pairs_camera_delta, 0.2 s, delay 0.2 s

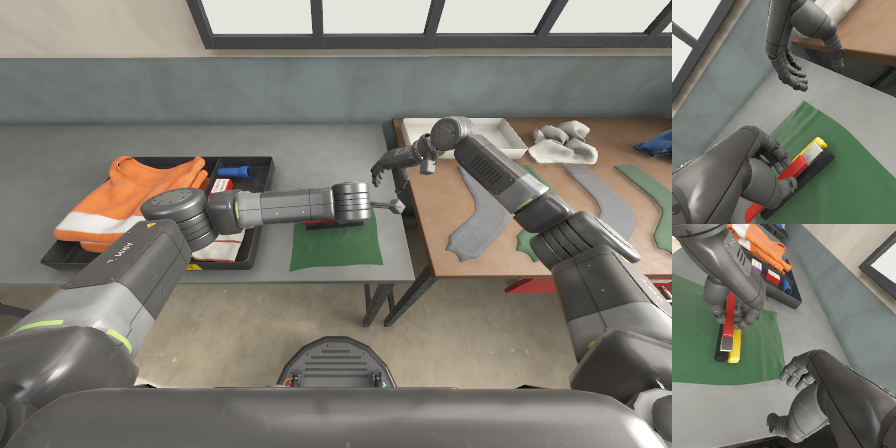R 154 -114 669, 0 58 82, -88 -39 27, 48, tips 15 15 124, 21 78 126, 4 78 125, -13 79 121, -28 81 109. L 16 -26 637, -14 52 84, 0 85 -53, 12, tips 15 -31 124, 21 -59 126, 4 -58 125, -12 -53 121, -28 -54 109. Base. Head 0 52. Camera 560, 0 -57 -82

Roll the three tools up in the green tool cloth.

R: position x=+0 y=+0 z=+0 grip=+1 thumb thumb_x=+0 thumb_y=+0 thumb_z=+0 index index_x=+0 index_y=-1 index_z=+0 middle middle_x=-1 middle_y=+0 middle_z=+0 ring ring_x=+0 ring_y=+0 ring_z=+0 little little_x=+0 little_y=+0 little_z=+0 | L: position x=+4 y=+3 z=+4 rotation rx=+0.0 ry=+0.2 rz=-0.1 grip=-12 thumb thumb_x=-1 thumb_y=-28 thumb_z=-12 index index_x=+0 index_y=+16 index_z=-6 middle middle_x=+1 middle_y=+10 middle_z=-5 ring ring_x=+0 ring_y=+1 ring_z=-1 little little_x=+0 little_y=+0 little_z=+0
